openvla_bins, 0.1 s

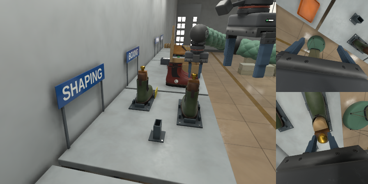R 293 -86 950, 0 94 35, 95 11 -28, 37. L 260 -65 457, 0 94 35, -11 -35 93, 110. Camera 502, 0 -94 -35

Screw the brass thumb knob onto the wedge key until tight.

128 129 128 128 125 127 101 128 128 128 128 128 128 255
